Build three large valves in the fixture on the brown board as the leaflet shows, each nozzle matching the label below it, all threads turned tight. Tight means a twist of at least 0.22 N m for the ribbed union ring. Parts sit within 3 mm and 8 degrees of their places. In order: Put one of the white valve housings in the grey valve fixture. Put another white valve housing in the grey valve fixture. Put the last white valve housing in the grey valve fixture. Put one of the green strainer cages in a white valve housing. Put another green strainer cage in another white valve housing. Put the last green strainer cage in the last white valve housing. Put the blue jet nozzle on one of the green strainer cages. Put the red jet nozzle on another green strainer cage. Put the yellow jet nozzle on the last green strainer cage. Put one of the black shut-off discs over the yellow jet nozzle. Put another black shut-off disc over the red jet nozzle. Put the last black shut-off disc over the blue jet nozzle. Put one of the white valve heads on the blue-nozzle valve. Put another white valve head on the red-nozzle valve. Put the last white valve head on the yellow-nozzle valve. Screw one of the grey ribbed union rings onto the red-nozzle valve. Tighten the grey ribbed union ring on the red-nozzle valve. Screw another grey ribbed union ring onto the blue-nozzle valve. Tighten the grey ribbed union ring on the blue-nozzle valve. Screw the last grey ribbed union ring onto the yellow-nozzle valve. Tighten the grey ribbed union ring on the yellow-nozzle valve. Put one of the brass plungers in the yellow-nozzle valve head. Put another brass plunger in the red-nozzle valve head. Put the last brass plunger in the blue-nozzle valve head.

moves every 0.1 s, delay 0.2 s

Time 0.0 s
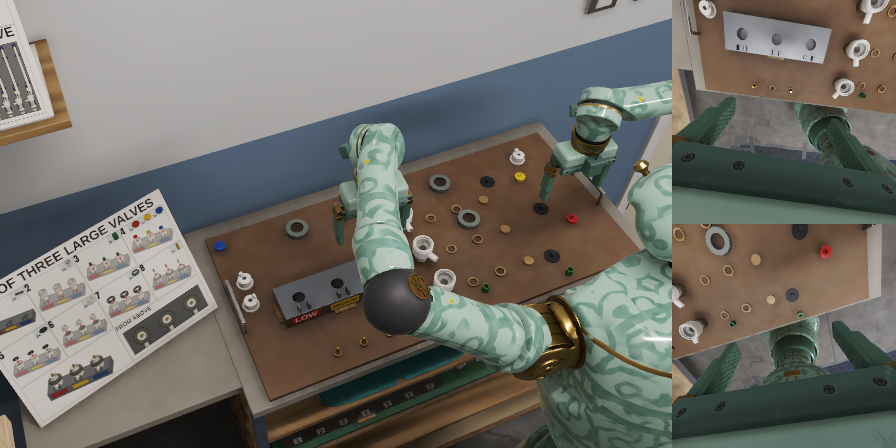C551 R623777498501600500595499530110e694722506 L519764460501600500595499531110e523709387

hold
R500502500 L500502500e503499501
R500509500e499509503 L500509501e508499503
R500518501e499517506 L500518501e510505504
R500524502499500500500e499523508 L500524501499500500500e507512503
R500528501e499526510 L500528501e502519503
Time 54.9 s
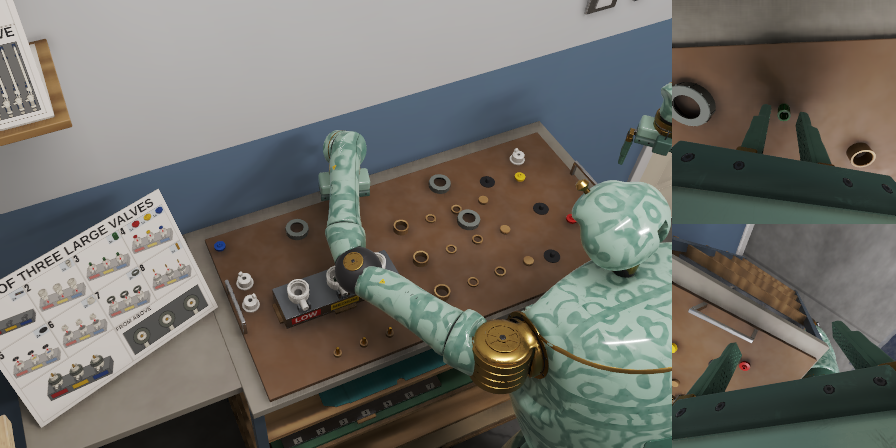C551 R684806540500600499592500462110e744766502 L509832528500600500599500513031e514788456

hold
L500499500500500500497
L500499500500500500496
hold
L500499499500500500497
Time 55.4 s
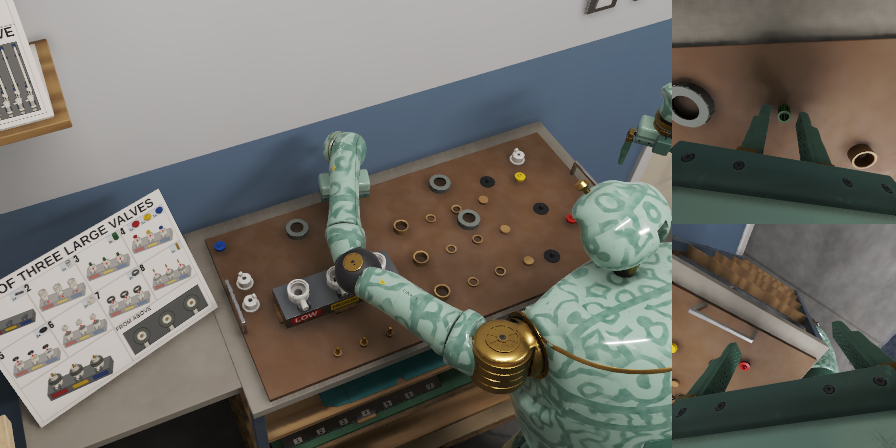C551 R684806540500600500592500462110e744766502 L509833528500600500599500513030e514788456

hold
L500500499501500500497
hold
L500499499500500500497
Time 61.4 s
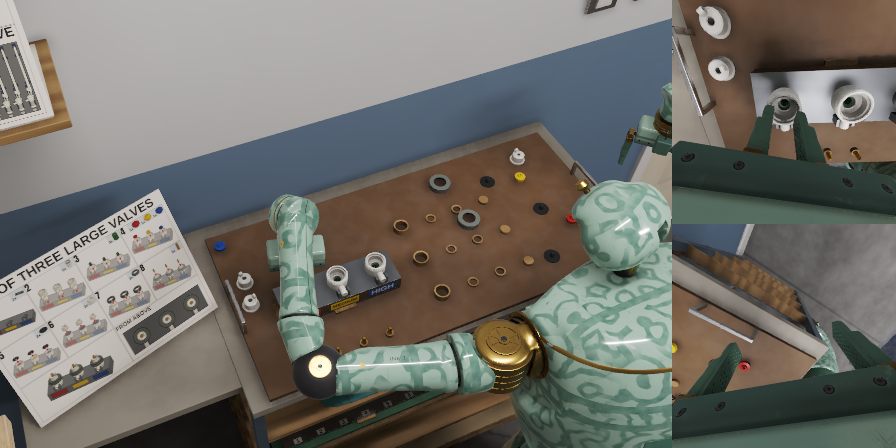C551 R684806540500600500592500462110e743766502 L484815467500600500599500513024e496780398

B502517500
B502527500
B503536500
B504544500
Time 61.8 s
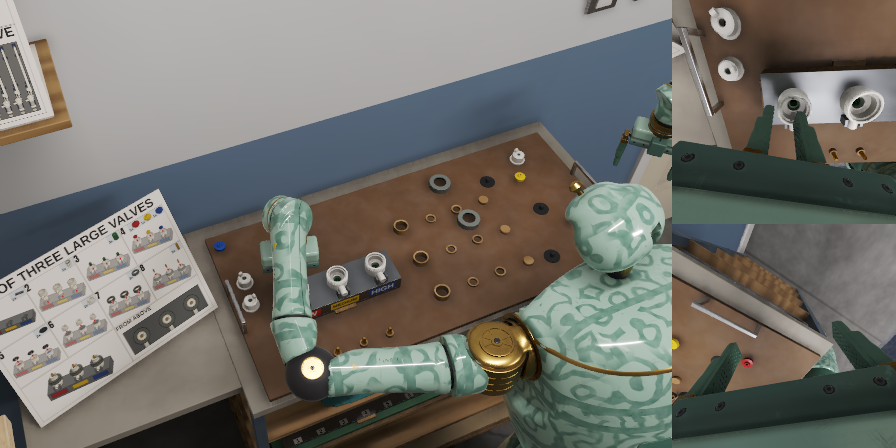C551 R679806539499600499592500462110e740766501 L479815466500600500599500513024e492780397

B504550501
B505556501
B505560500
B505564500
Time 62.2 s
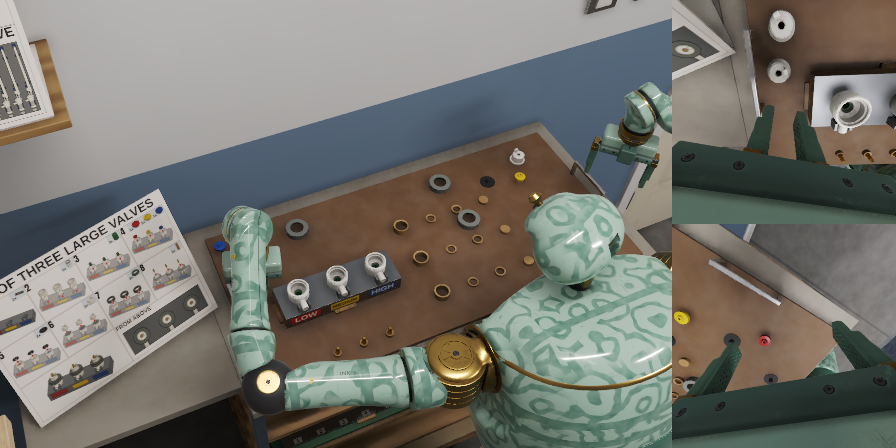C551 R660806532500600499592500462110e722766496 L460815459500600500599500513024e474780391

B506566501
B506565501
B505564500
B505563500
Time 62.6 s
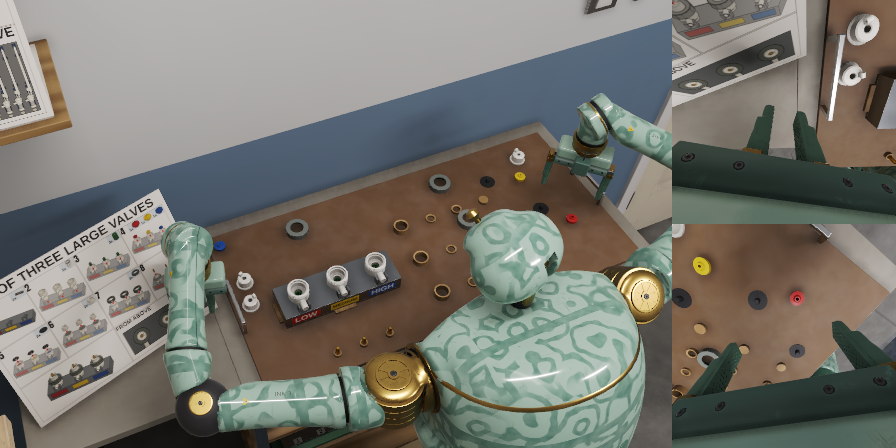C551 R633806523500600500592500462110e696766487 L433815450500600500599500513024e448780382

B505559500
B505553500
B505547500
B504541501
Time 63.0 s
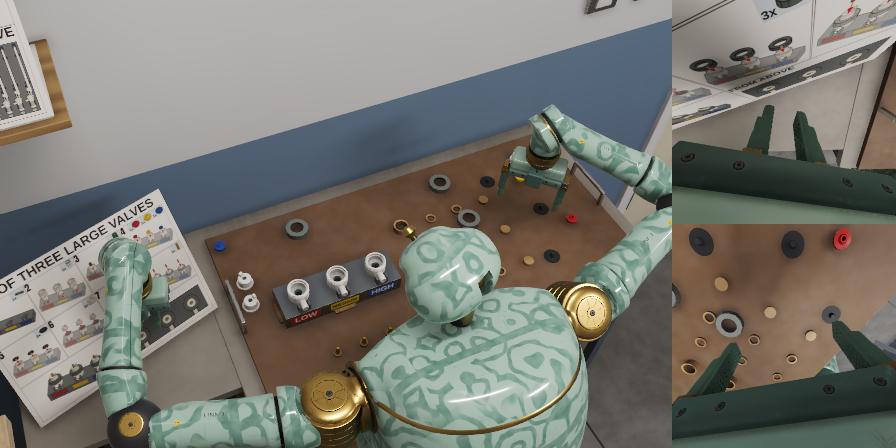C551 R607806515500600500592500462110e670766479 L407816442500600500599500513024e423780373

B502532501
B502523500
B501514500
R502500501500500500500
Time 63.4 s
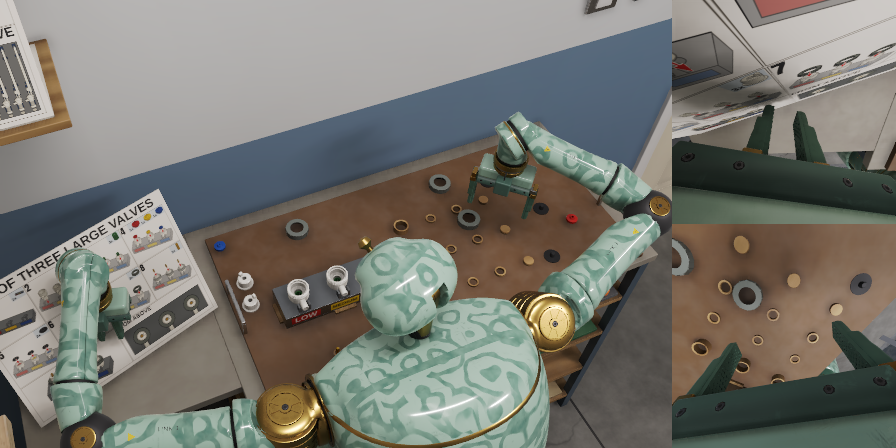C551 R591806510500600500593500462110e653766473 L392816436500600500599500513024e406780367

hold
hold
hold
hold
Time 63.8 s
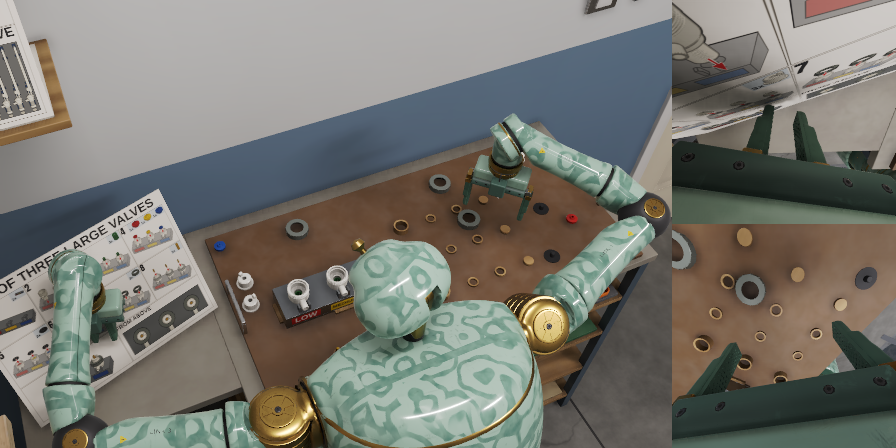C551 R590806509500600500593500462110e650766472 L390815436500600500599500513024e402780366

R500500499
hold
hold
L509498495500500500517
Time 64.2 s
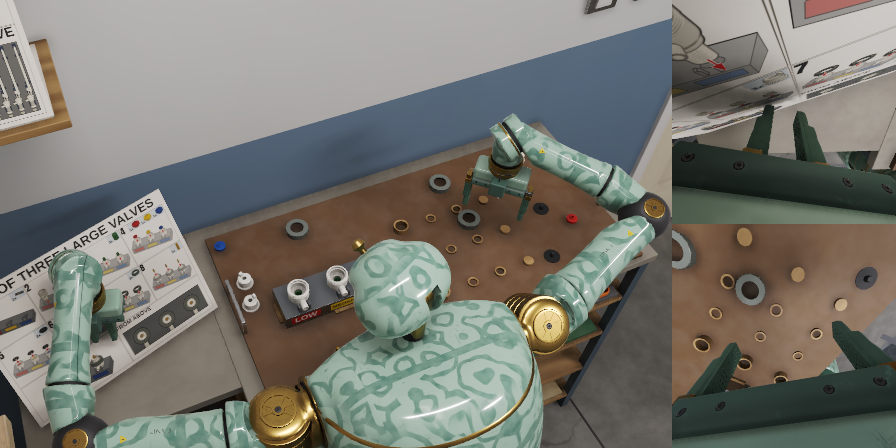C551 R590806509500600500593500462110e650766472 L390815436500600500599500513024e402780366

L519496492
L530497500
L538500513
L541503526
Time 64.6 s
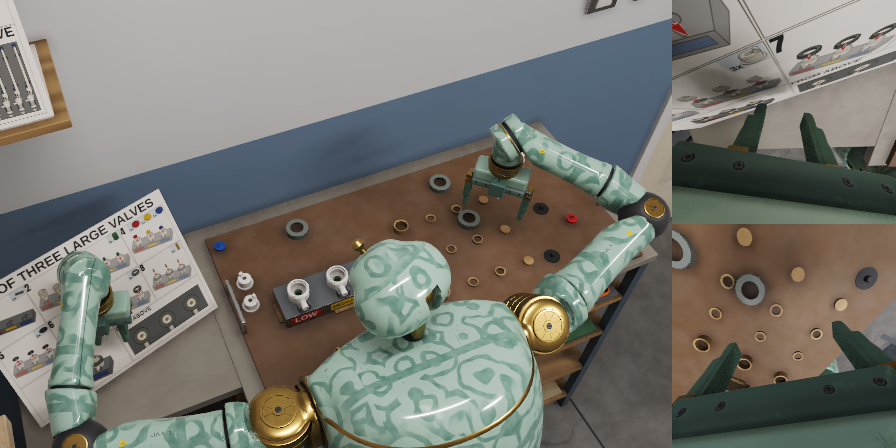C551 R590806509500600500593500462110e650766472 L395814434500600500599500513041e402780364

L539505533500499500500
L535506537
L533507540
L530507542500500499500
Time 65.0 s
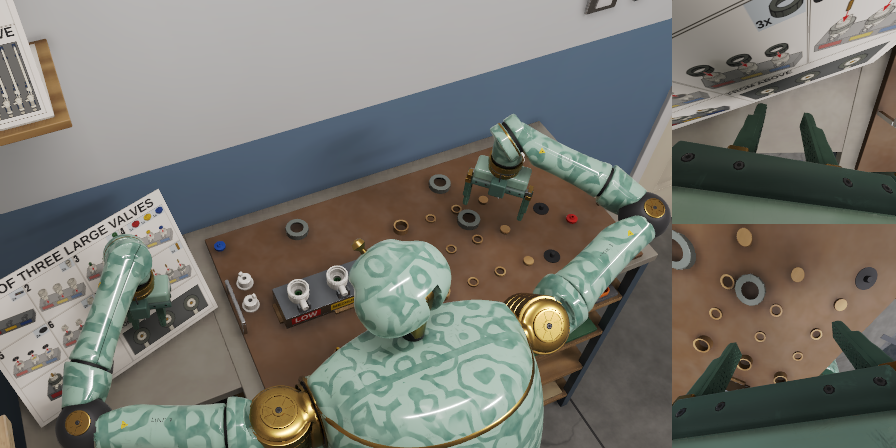C551 R590806509500600500593500462110e650766472 L413816445499600500599501514041e402780373

L528507544
L526507545
L524508546501499500500
L522510548
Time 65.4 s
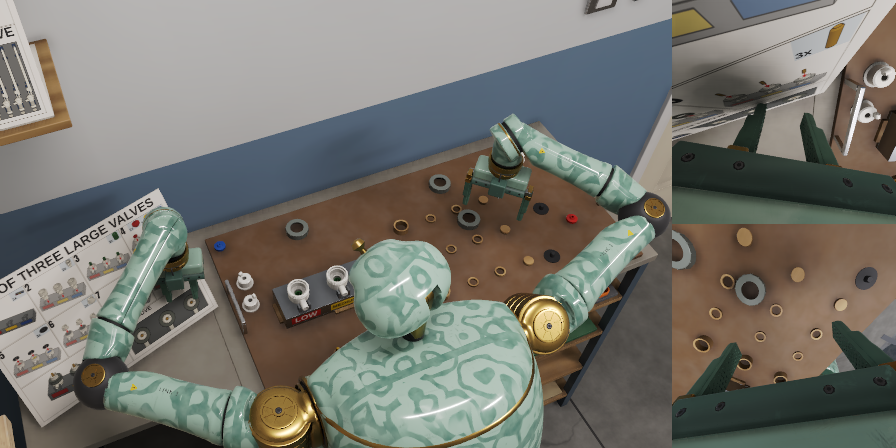C551 R590806509500600500593500462110e650766472 L426819464500600499599500514042e404780394

L520510549
L517508550
L513508550
L506510552
